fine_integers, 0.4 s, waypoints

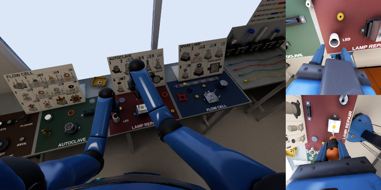R 566 60 244, 0 0 -100, -81 -58 0, 31. L 496 214 112, 0 1 -100, -4 -100 -1, 56. Base. Camera 102 4 910, 57 3 -82, 6 -100 0
56618,6045,24404,-27930,14379,4,3146,49644,21388,11216,-31339,700,-2,5560,0,0,0

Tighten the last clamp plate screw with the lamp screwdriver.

56511,6024,23627,-29078,11897,15,22,49630,21386,11221,-31338,699,-3,5560,13,-13,0
